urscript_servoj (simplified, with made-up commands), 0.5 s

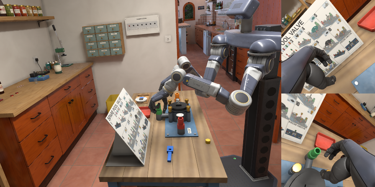R joints -30 42 1 95 -35 -112 39, 516 -69 169, 0 0 -100, 86 -51 0, 35, tips 15 22 124, 24 72 126, 6 72 125, -9 40 66, -22 39 60. L joints 34 68 -62 79 55 -74 9, 620 150 165, 0 0 -100, -91 42 0, 34, tips 15 -23 125, 24 -71 125, 6 -71 125, -10 -41 66, -21 -39 60. Torso joints 567. Base. Camera 827 1173 659, -10 -93 -34, -98 14 -10
right: servoj([-0.5270, 0.7344, 0.0235, 1.6646, -0.6149, -1.9557, 0.6802])
right: rq_move(162)
right: set_thumb([0.015, 0.022, 0.124])
right: set_index([0.024, 0.072, 0.126])
right: set_middle([0.006, 0.072, 0.125])
right: set_ring([-0.009, 0.040, 0.066])
right: set_little([-0.022, 0.039, 0.060])
left: servoj([0.5869, 1.1907, -1.0810, 1.3711, 0.9633, -1.2910, 0.1570])
left: rq_move(166)
left: set_thumb([0.015, -0.023, 0.125])
left: set_index([0.024, -0.071, 0.125])
left: set_middle([0.006, -0.071, 0.125])
left: set_ring([-0.010, -0.041, 0.066])
left: set_little([-0.021, -0.039, 0.060])
set_torso([0.567])
set_base([0.000, 0.000, 0.0000])

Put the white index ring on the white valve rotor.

right: servoj([-0.5284, 0.7354, 0.0233, 1.6665, -0.6150, -1.9592, 0.6802])
right: rq_move(163)
right: set_ring([-0.010, 0.040, 0.066])
right: set_little([-0.021, 0.039, 0.060])
left: servoj([0.5911, 1.1901, -1.0813, 1.3767, 0.9628, -1.2933, 0.1572])
left: set_thumb([0.015, -0.022, 0.125])
left: set_middle([0.006, -0.072, 0.125])
left: set_little([-0.022, -0.039, 0.060])
set_base([-0.010, -0.076, -0.2602])
